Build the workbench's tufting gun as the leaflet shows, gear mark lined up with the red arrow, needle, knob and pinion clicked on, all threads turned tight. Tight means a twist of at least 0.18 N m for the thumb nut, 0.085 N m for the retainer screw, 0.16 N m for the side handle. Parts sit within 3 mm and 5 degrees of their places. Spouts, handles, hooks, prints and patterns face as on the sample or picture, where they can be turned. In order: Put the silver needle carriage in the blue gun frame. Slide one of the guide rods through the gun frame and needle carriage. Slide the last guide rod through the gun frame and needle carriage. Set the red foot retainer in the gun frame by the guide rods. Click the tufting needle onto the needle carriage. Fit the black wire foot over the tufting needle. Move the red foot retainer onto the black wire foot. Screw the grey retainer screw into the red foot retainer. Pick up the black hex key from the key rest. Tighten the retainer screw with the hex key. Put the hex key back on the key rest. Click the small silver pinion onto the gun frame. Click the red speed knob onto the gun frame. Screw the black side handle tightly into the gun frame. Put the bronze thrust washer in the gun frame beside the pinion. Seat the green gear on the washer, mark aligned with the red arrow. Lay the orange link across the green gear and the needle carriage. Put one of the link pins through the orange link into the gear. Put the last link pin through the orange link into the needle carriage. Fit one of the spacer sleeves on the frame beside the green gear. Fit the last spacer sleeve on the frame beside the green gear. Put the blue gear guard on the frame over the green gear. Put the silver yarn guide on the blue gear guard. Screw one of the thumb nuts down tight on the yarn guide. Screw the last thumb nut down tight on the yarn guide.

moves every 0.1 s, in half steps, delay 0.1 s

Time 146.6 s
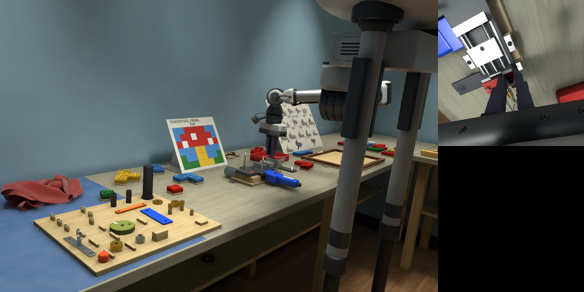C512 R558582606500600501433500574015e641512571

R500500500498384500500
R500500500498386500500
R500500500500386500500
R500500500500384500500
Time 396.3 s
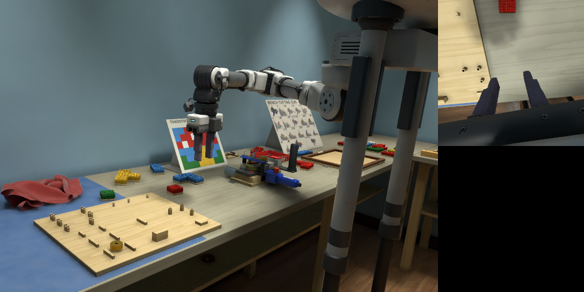C512 R493567504501600501555499584040e544510578

R450512418498460500500
R451514416498458500500
R453514414500458502500
R453514414500460502500
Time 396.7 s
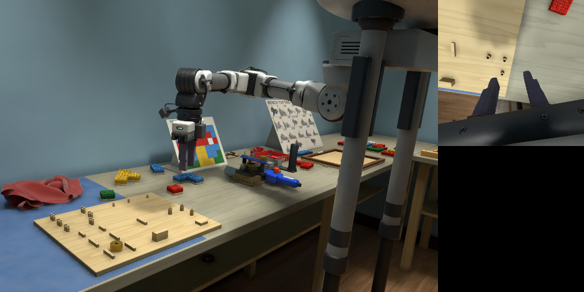C512 R482569487501600500528499596040e527511566

R455512415500460502500e436516427
R457512413500460500500
R457512413500458500500
R458514411498458502500
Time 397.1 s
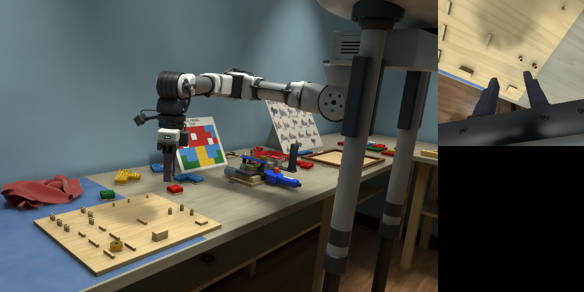C512 R473572470500600501499499600040e513513551

R458514411498460502500
R460514410500460502500
R462512410500458500500
R464512410500458500500
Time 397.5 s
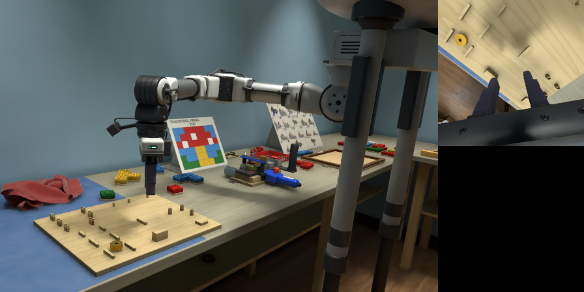C512 R464575451500600501471499596040e503515533

R464512412498460502500
R468514419498466502500
R472516432500470502500
R480528453500478502500
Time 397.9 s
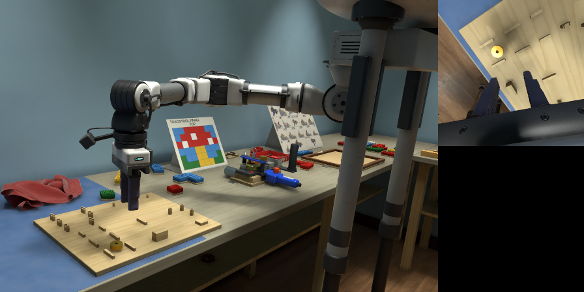C512 R457578434500600500445500584040e498516514

R486538468500486502500
R493538486
R497526493
R500514500
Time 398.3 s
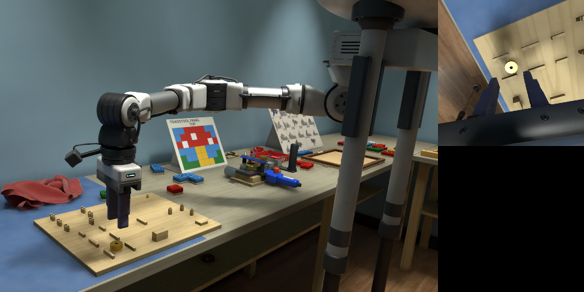C512 R454584426500600501436499577040e497519506

hold
hold
hold
R498518502
R498536502
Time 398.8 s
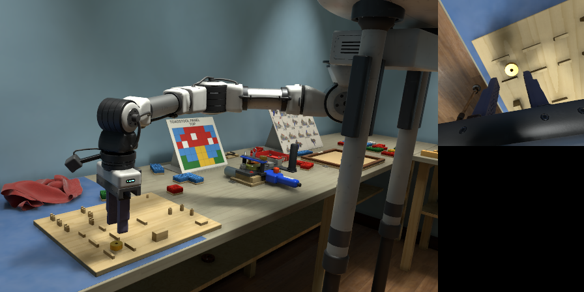C512 R454586426499600501436499577040e497520506

R498546500
R498540500
R500532500
R500522500
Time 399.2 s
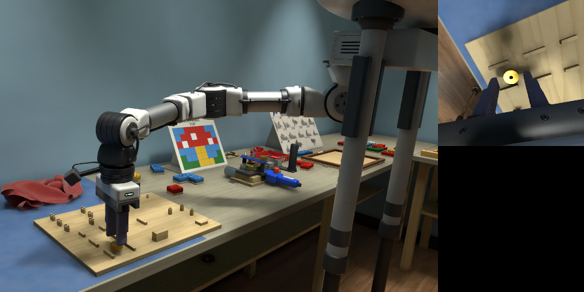C512 R454594426500600501436499577040e497524505

R500510500
R500504500
hold
R500500500500498500460
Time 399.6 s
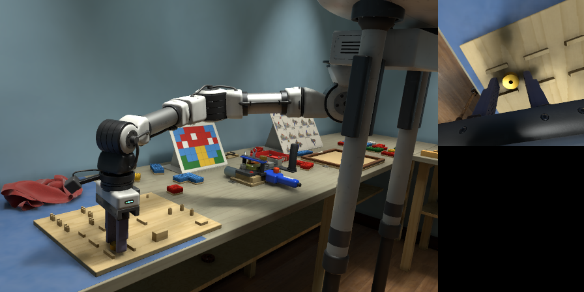C512 R454597426499600501436499577040e497526505

hold
hold
hold
hold
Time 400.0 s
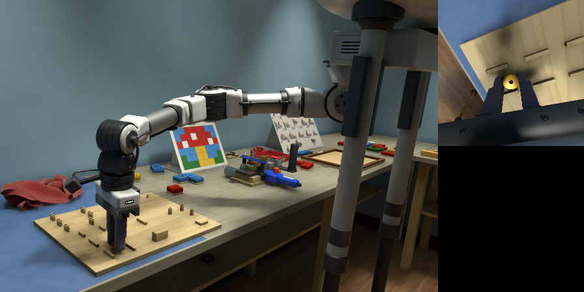C512 R454597426499600501435499576024e497526505

hold
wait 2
R500478500
R502454500
R506430510500498500500
